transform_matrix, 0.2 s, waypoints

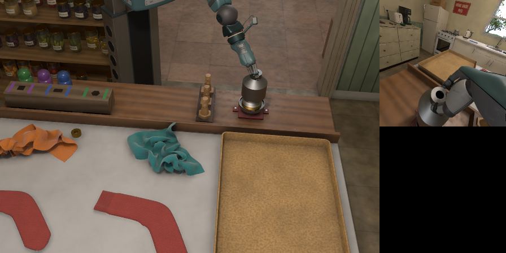R 795 10 191, 21 37 -91, 85 -52 -1, 23, tips 15 20 124, 16 71 126, 7 45 63. Base. Camera 1662 -960 1163, -57 43 -70, 60 80 0
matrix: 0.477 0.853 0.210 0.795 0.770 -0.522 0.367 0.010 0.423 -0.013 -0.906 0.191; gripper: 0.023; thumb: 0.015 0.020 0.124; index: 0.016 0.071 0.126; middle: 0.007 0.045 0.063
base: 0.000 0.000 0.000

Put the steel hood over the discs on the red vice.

matrix: 0.478 0.852 0.213 0.795 0.770 -0.523 0.365 0.010 0.422 -0.011 -0.906 0.180; gripper: 0.008; thumb: 0.018 0.045 0.118; index: 0.019 0.046 0.118
